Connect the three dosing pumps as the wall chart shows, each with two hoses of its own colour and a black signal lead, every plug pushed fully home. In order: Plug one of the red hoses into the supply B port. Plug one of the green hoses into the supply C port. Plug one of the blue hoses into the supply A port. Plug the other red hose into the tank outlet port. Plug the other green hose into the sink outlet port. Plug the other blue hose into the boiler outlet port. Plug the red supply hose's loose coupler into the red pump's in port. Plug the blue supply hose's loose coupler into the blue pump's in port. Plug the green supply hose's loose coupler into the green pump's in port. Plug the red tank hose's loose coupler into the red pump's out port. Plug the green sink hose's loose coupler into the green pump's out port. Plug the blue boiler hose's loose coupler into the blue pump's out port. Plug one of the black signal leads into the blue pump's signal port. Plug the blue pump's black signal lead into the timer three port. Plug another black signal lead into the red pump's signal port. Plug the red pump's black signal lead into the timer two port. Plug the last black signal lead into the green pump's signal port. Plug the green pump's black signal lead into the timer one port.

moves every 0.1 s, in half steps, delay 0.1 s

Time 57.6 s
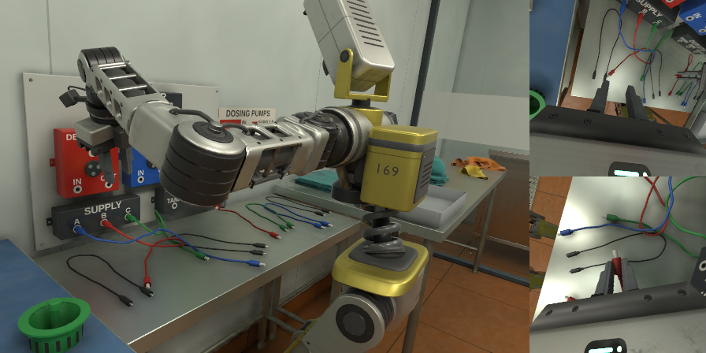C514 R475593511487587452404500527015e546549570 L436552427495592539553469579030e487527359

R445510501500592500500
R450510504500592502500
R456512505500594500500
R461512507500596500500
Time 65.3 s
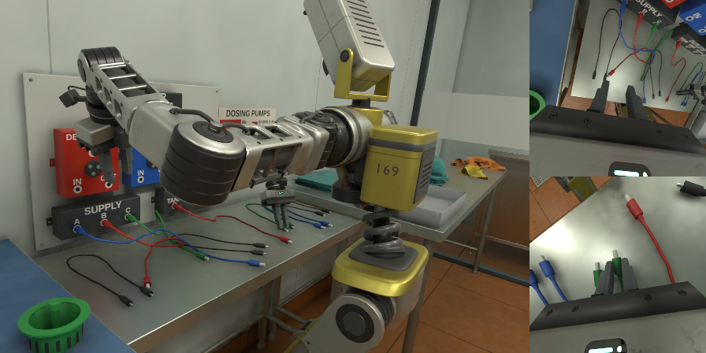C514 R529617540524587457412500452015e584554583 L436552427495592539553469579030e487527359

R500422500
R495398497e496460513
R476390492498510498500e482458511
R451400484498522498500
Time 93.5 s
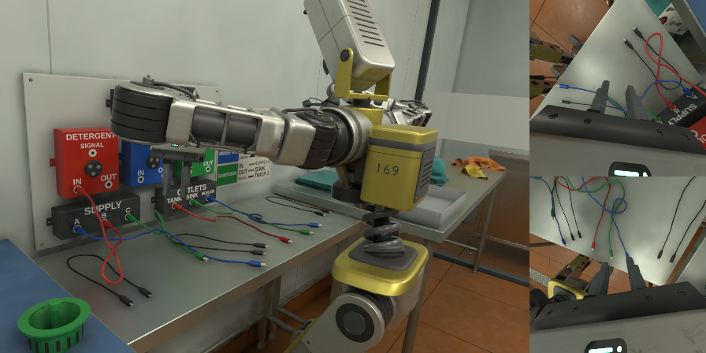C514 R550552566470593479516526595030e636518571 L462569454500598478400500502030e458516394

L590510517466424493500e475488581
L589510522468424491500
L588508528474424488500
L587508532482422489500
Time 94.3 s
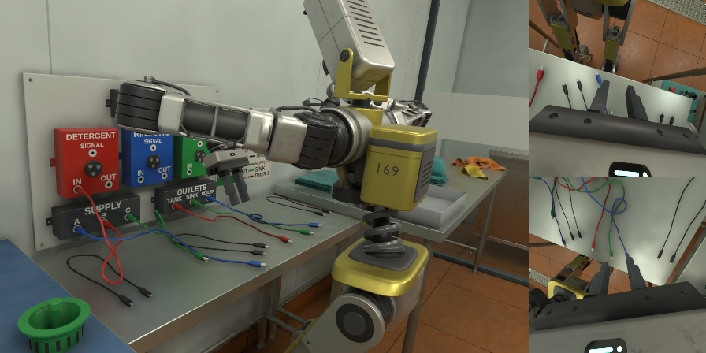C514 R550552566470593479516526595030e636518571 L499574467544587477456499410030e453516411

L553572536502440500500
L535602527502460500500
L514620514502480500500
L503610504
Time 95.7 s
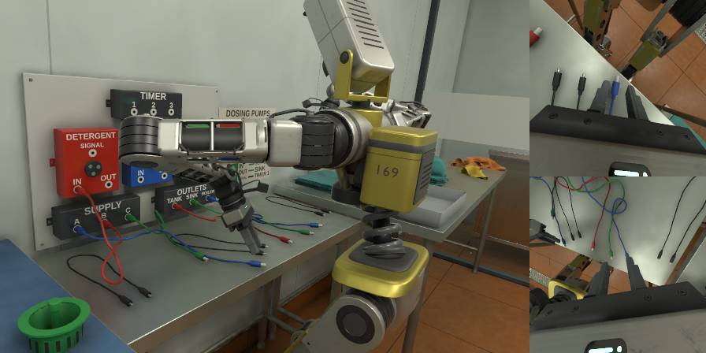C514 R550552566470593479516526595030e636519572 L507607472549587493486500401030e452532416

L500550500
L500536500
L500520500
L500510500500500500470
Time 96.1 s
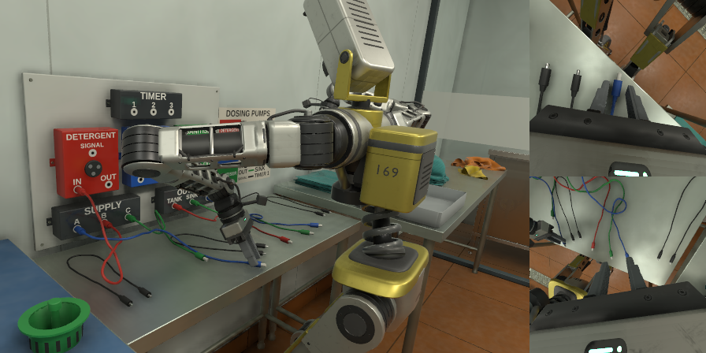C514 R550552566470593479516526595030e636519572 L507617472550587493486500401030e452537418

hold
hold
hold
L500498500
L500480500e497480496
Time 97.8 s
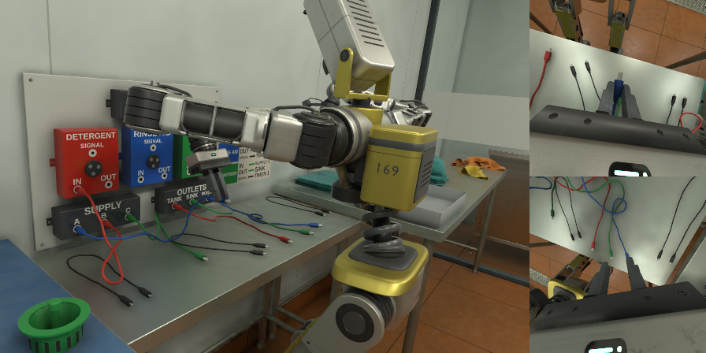C514 R550552566470593479516526595030e636518571 L480576479538587468434501424014e452517426

L441484510525590514500
L449484509535592512500
L453486508542592507500
L453488508541592501500e499500435
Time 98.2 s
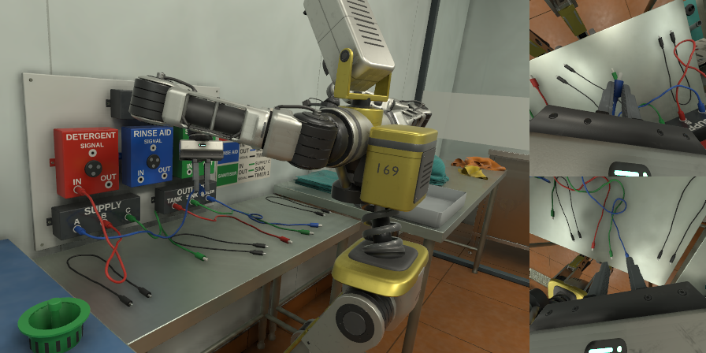C514 R550552566470593479516526595030e636518571 L466572482504596472401501489014e453514424

L453488508536592496500e502506437
L453490512525592492500e502508453
L456496514513592494500
L457500519500592502500
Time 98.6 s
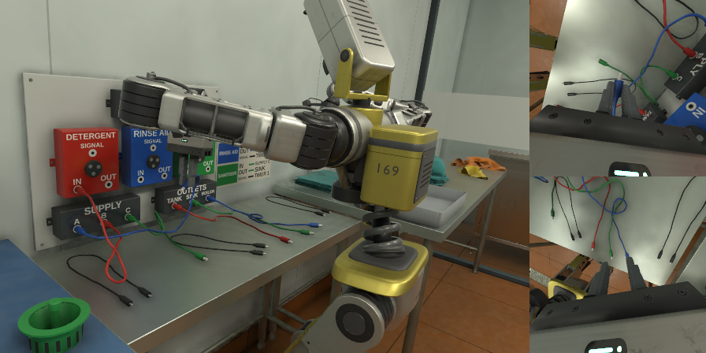C514 R550552566470593479516526595030e636518571 L457570483497600494412501548014e453515415

L457506521490594514500
L455510522486594527500
L455510524488592535500
L458508525492592540500e502490498
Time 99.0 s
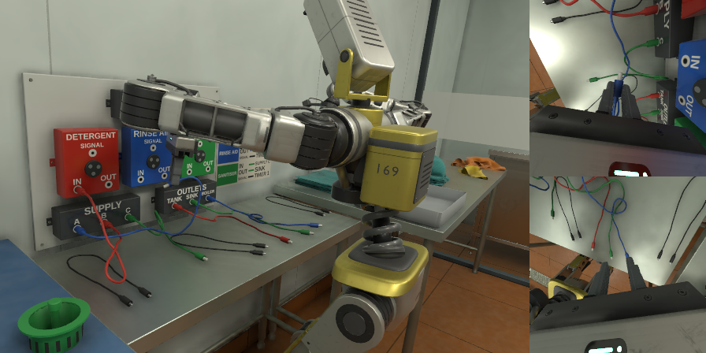C514 R550552566470593479516526595030e636518571 L446571489481598495472499596014e452516419

L458508525499592541500
L457508523506588536500
L461508523508582525500
L470506517507564515500
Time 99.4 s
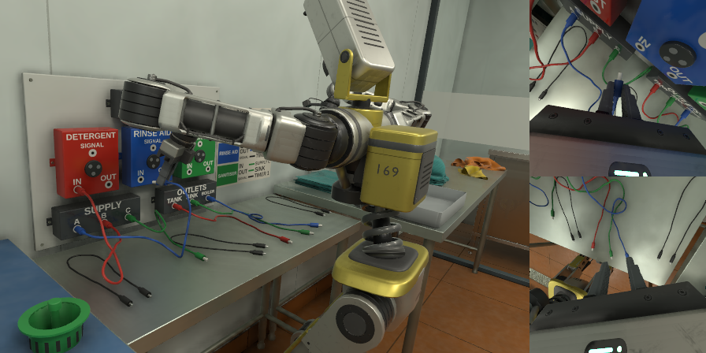C514 R550552566470593479516526595030e636518571 L437573494459590514531500595014e453516415

L482504511503544506500
L489502506500524502500
L494500503500510500500
hold
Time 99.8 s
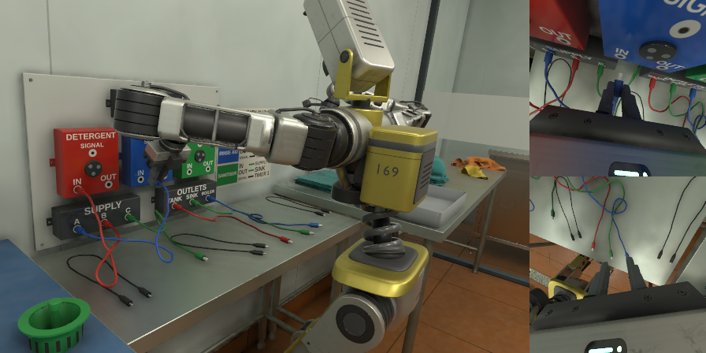C514 R550552566470593479516526595030e636518571 L433574496461587531563500578014e453518407

hold
hold
hold
hold
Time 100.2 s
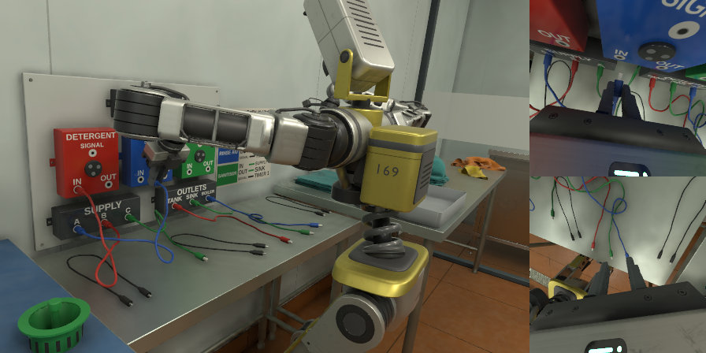C514 R550552566470593479516526595030e636518571 L433574496461587531563500578014e454518407

hold
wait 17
L484502503500502498500
L469504507
L471504511
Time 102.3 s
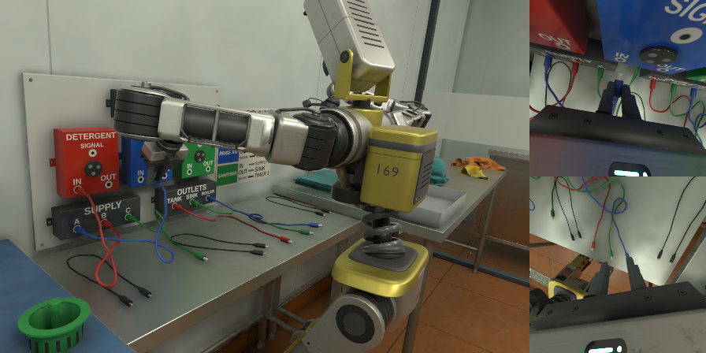C514 R550552566470593479516526595030e636518571 L429574497462587531564500577014e453519408

L480502512
L484500513
L484498515
L480498515
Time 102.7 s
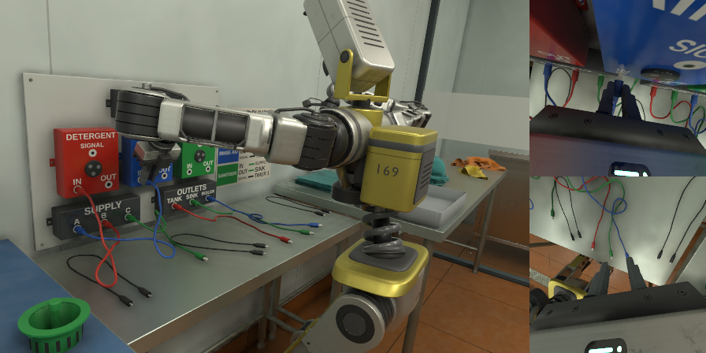C514 R550552566470593479516526595030e636518571 L426574499463587531564500577014e453519411

L473500521
L475498518
L477498518
L491500508503500504500
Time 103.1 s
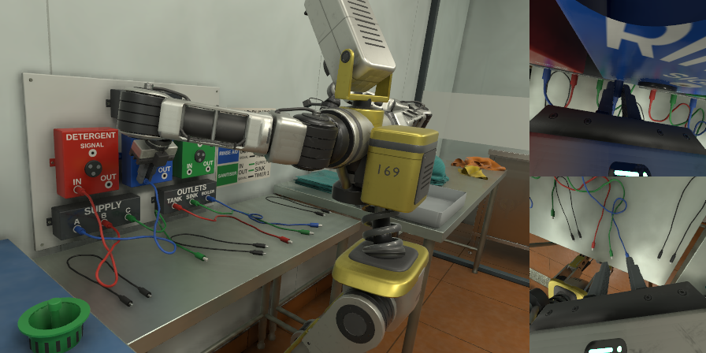C514 R550552565470593479516526595030e636518571 L424574501464588530564500577014e452519414

L498500502
L500500500
L500500500
L500500500
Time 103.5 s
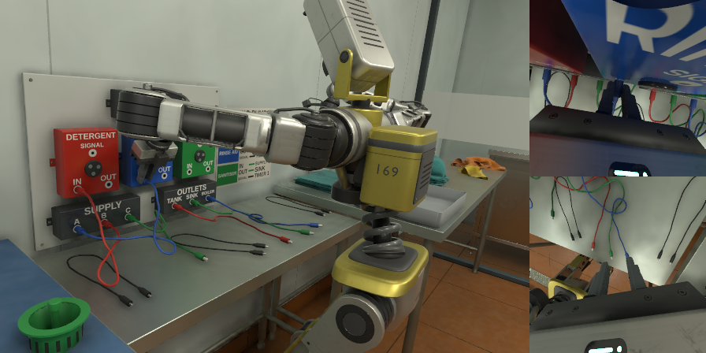C514 R550552566470593479516526595030e636518571 L424574501463587531564500577014e452519413

hold
hold
L500500500500500500516
hold
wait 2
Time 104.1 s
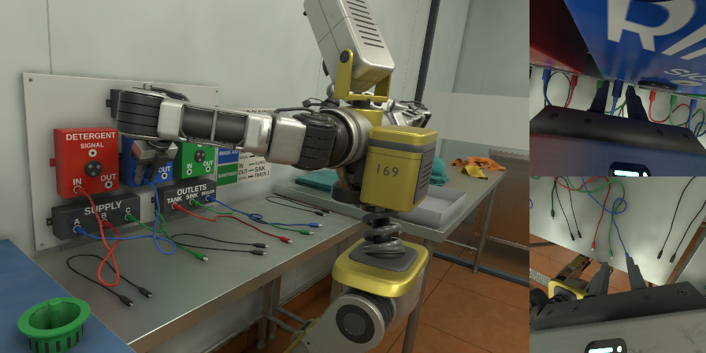C514 R550552566470593479516526595030e636518571 L424574501463587531564500577030e452519413

L502496498
L511480490e503484491
L523462482500494500500
L538450473498472498500
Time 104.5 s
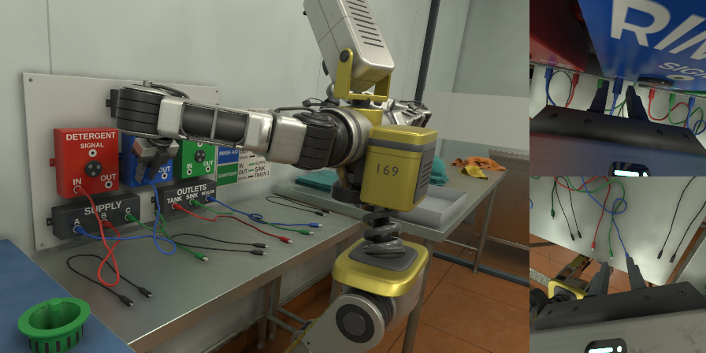C514 R550552566470593479516526595030e636518571 L425571500462587531563500577030e453518412

L549450467497450494500
L548468472493428485500
L543492477491414473500
L540508483496406462500
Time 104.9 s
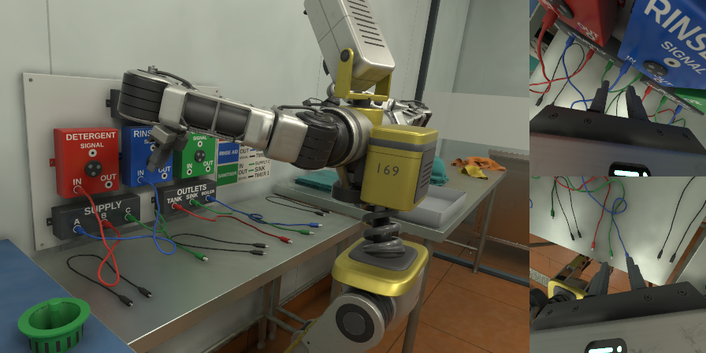C514 R550552566470593479516526595030e636518571 L436563493463592508518499598030e453511417

L538514484501404457500e498502535
L536514484508406460500e498506512
L536514486513406467500e498512490
L536514486512406478500e499512482
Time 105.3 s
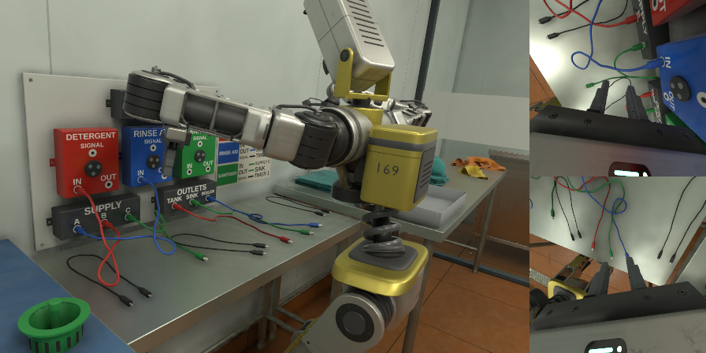C514 R550552566470593479516526595030e636518571 L443566490488599495457499590030e453512421

L536516486506406489500e500506486
L534514486496406501500
L534514486485406507500
L536514486471406509500
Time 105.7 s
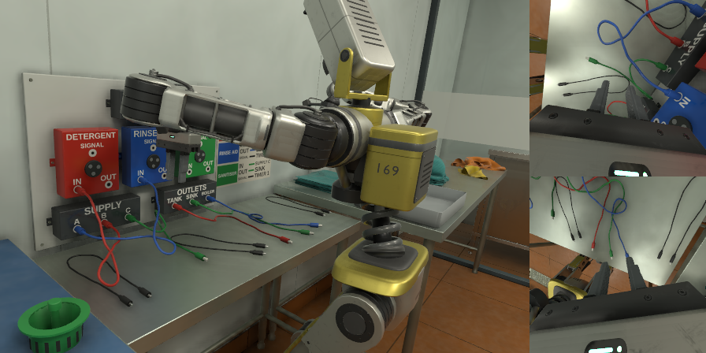C514 R550552566470593479516526595030e636518571 L452569487497599490405501532030e453513420

L536514484460404505500
L534514484457404497500
L536516486460406491500e503506542
L536520486469410487500
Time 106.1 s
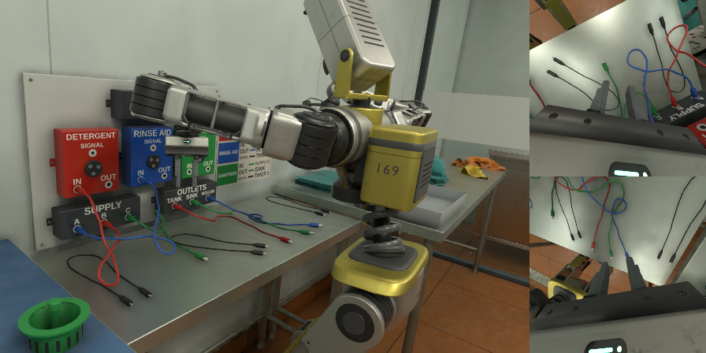C514 R550552566470593479516526595030e636518571 L460573483516592464408501462030e453513431

L531524489480418489500
L521530490488440492500
L513532494495464497500
L508522499500484500500
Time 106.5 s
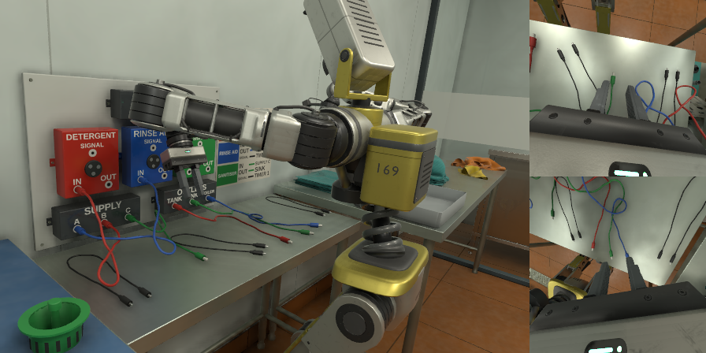C514 R550552566470593479516526595030e636518571 L464578481537587466433500426030e452517430

L502510500502494500500
hold
L500500500500500500500
hold
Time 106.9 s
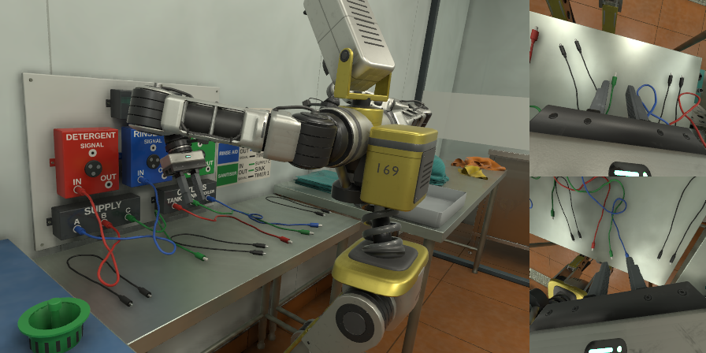C514 R550552566470593479516526595030e636518571 L465580481539587469437500422030e452519428

L500500500
L502504498
L512516488
L525532478
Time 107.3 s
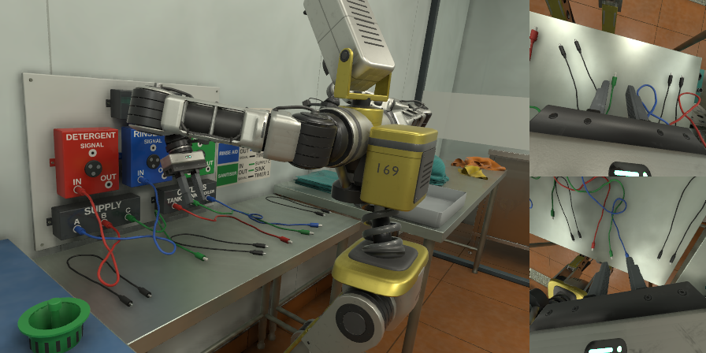C514 R550552566470593479516526595030e636518571 L466581480539587468437500423030e452519427

L525556478
L518574485
L509584492
L502584498
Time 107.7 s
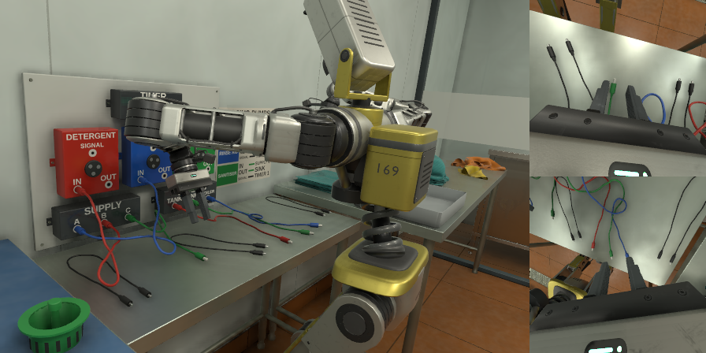C514 R550552566470593479516526595030e636518571 L470594477539587468437500423030e452524425

L500570500
L500552500
L500530500
L500514500
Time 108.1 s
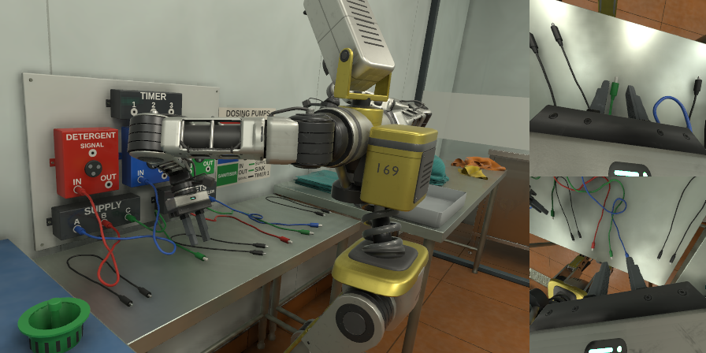C514 R550552566470593479516526595030e636518571 L470608476539587468437500423030e452532427

hold
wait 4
L500500502
hold
hold
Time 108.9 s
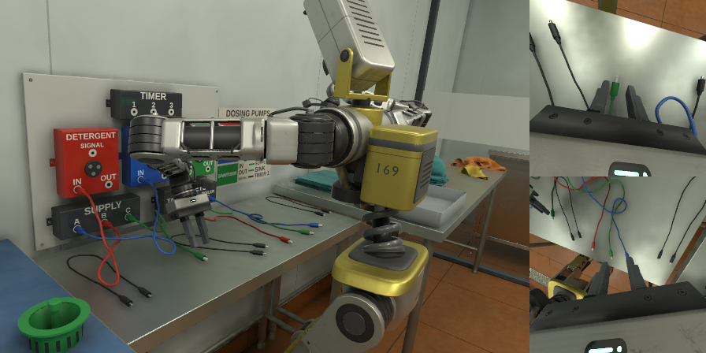C514 R550552566470593479516526595030e636518571 L470608477539587469437500423030e452532428

hold
L498520500
L496538503
L496542503
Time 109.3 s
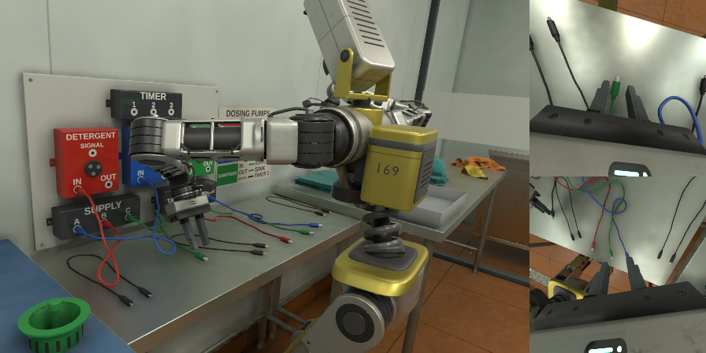C514 R550552566470593479516526595030e636518571 L470611477539587468437500423030e452533428

L498532502
L500520500
L500508500500500500469
hold
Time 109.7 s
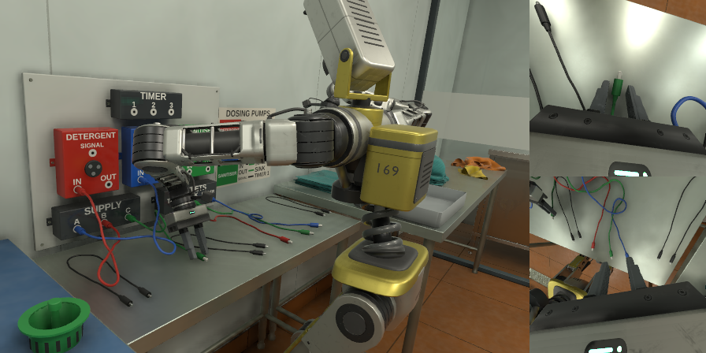C514 R550552566470593479516526595030e636518571 L469617477539587468437500423030e453537430

hold
hold
L500498498e499492504
L507482493
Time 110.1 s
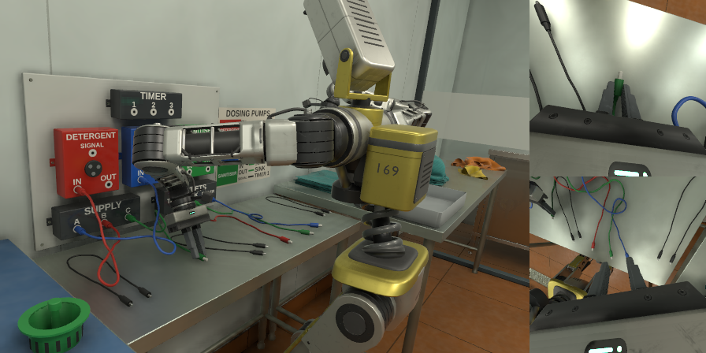C514 R550552566470593479516526595030e636518571 L469617477539587468437500423014e453537430

L518462487
L532436474
L541414467
L535390470
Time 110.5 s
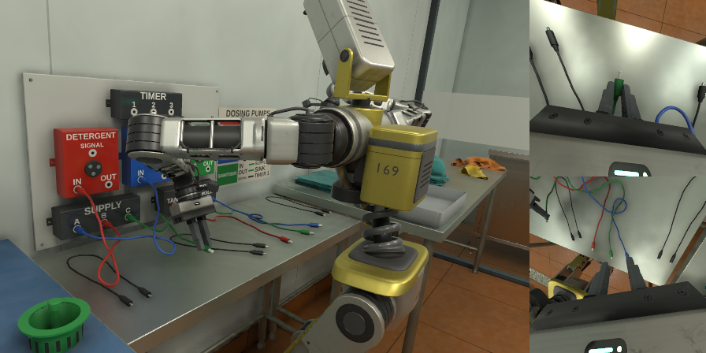C514 R550552566470593479516526595030e636518571 L475604472538587469437500423014e452529422

L525374482
L514368498498506498500
L507374517500516500500
L502406550502536502500e505450564
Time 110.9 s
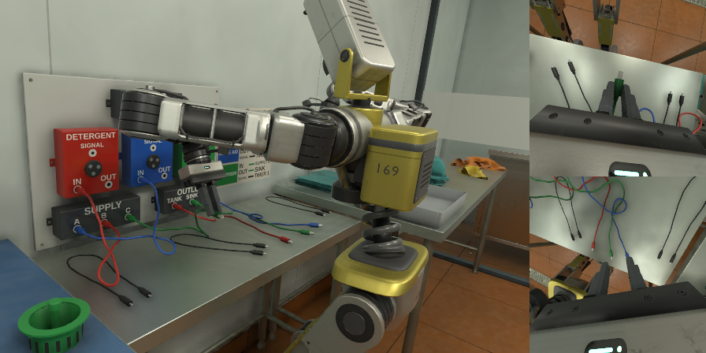C514 R550552566470593479516526595030e636518571 L479580470537587468434500425014e452520417

L503442577505554505500e509460602
L500472587514568510500e513478601
L496490584524576512500e515486579
L493498576534582510500e512490547
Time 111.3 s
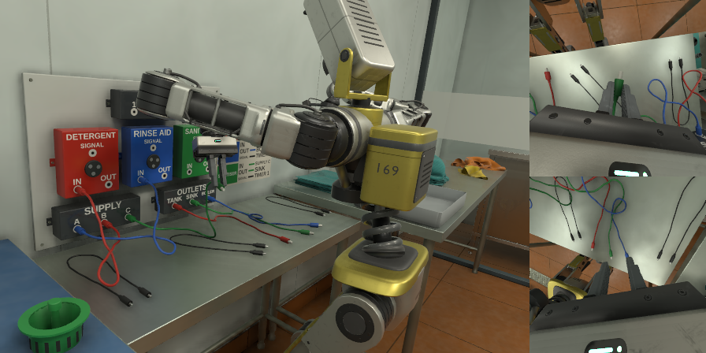C514 R550552566470593479516526595030e636518571 L479569486517591463409500459014e454512434

L489500569541586505500e505496517
L486498563540590499500
L486498559536590494500
L483500558525590492500
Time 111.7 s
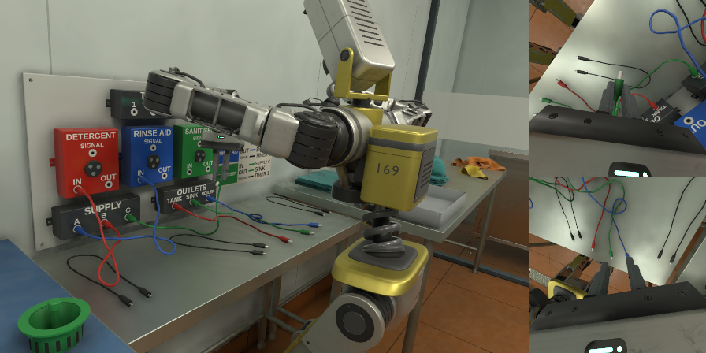C514 R550552566470593479516526595030e636518571 L477569501498599486403501523014e455511440

L481502556515592495500
L480504552502592502500
L478506548492592512500
L473508547486592525500
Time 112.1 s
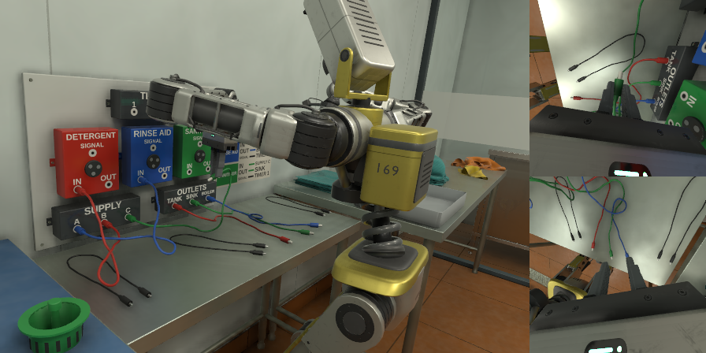C514 R550552566470593479516526595030e636518571 L472569514492600495447500585014e457514447

L471510543488594535500e522482545
L468510542493594542500
L468508540499592543500
L470508539506590536500
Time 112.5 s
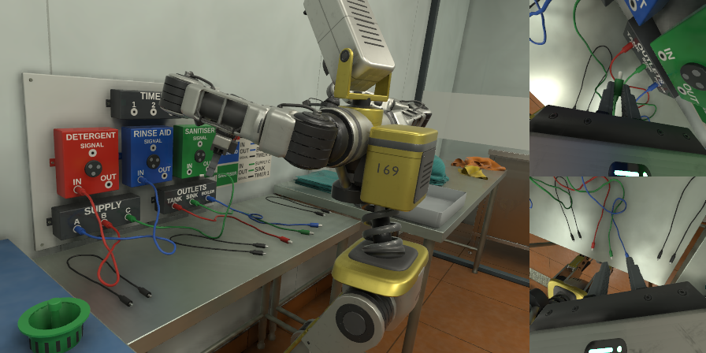C514 R550552566470593479516526595030e636518571 L465572523462593505514500599014e460511454

L472508537508584525500
L478508528506566513500
L487506518503544506500
L494502511502524502500
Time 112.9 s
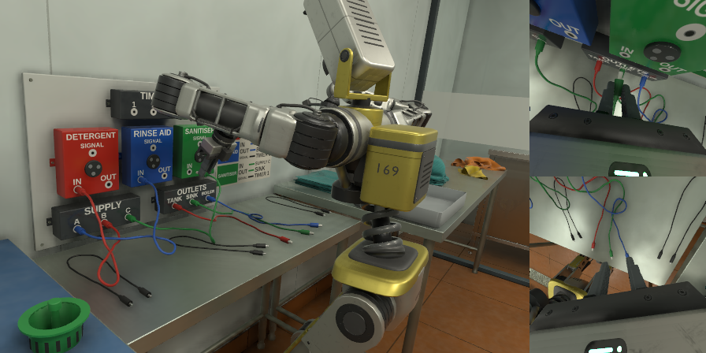C514 R550552566470593479516526595030e636518571 L461573529460587528557500582014e458512448

L497502505500510500500
L498500500500502500500
L500500500
hold
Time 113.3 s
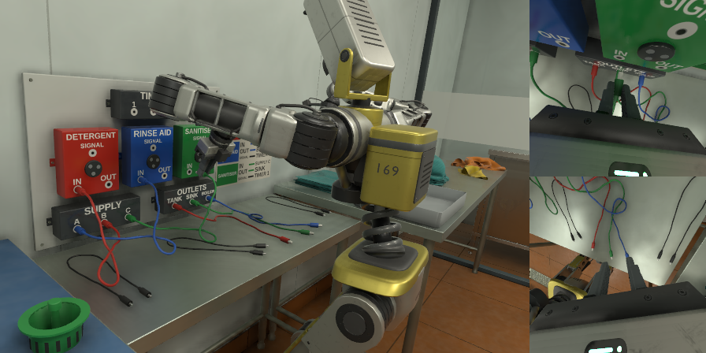C514 R550552566470593479516526595030e636518571 L460573530461586532563500577014e457513446

hold
hold
hold
hold
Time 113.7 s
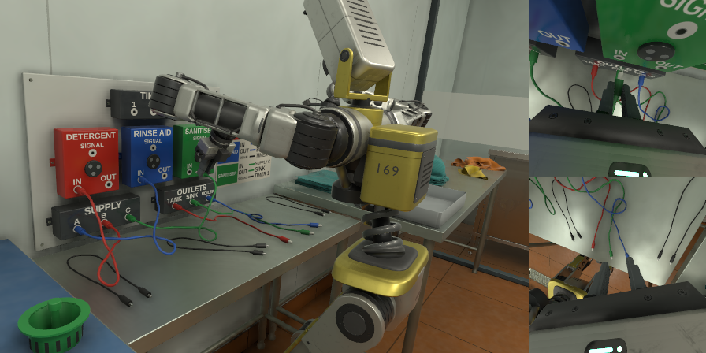C514 R550552566470593479516526595030e636518571 L460573530461587532563500577014e457513446

hold
hold
hold
hold
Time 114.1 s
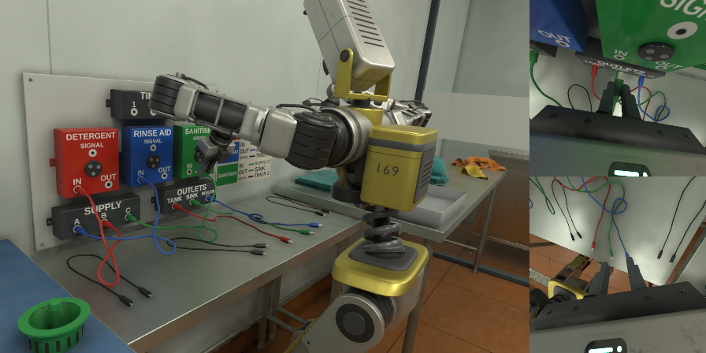C514 R550552566470593479516526595030e636518571 L460573530461587532563500577014e457513446

hold
hold
hold
hold
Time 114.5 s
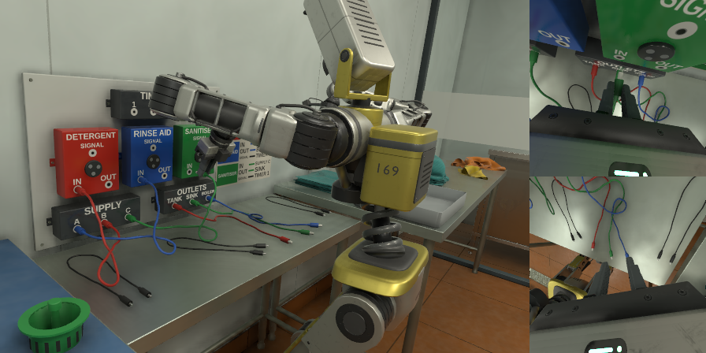C514 R550552566470593479516526595030e636518571 L460573530461587532563500577014e457513446

hold
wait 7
L486502502500500498500
L472504505497500496500
L471504509
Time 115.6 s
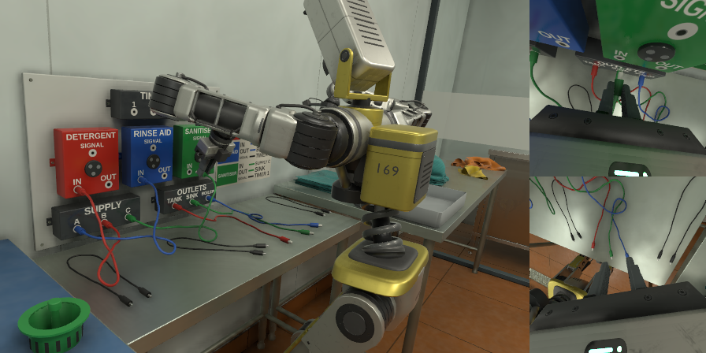C514 R550552566470593479516526595030e636518571 L458574531462587531563500578014e457513446

L480502512
L486500513
L484498513
L480498515
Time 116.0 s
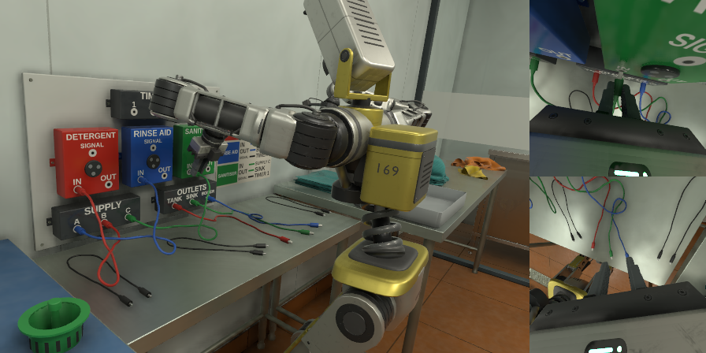C514 R550552566470593479516526595030e636518571 L454574533463588530563500578014e457514447

L477498518
L477498520
L477498518
L489498508
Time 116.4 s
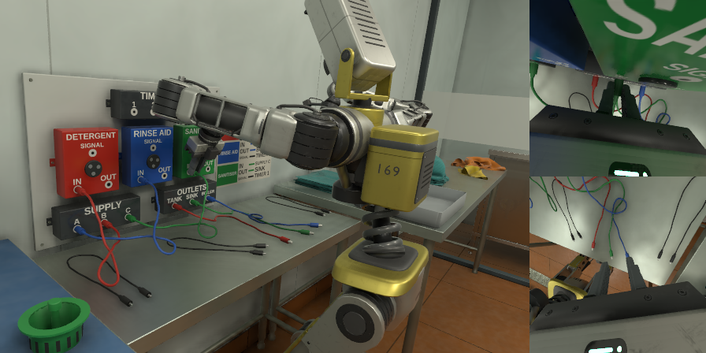C514 R550552565470593480516526595030e636518571 L452574535464588529563500578014e458515449

L498500500
L502500498
hold
hold
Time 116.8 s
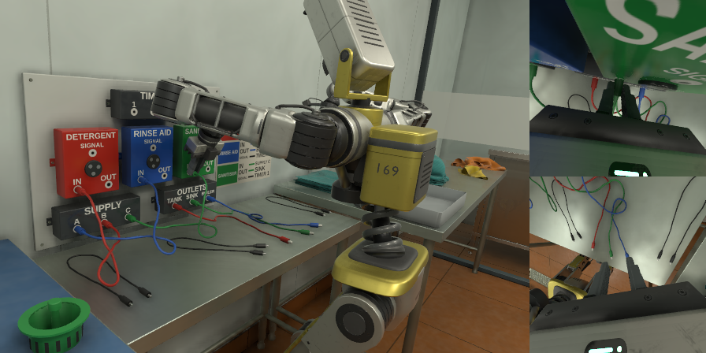C514 R550552566470593479516526595030e636518571 L452574535463588531563500577014e457515448

hold
hold
L500498500500500500516
hold
hold
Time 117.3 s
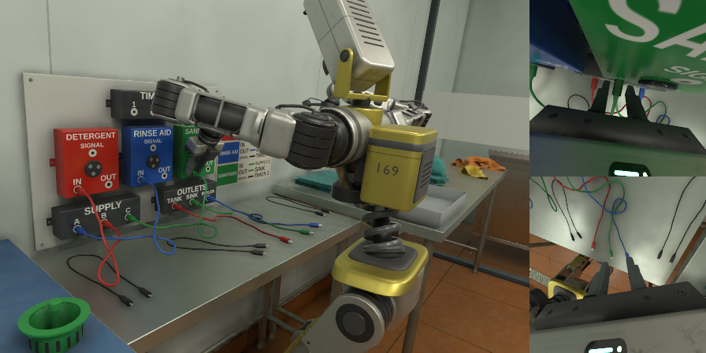C514 R550552566470593479516526595030e636518571 L452574535463588531563500577030e457515448

hold
L505490495500498500500
L516470485500496500500
L523452470500482498500
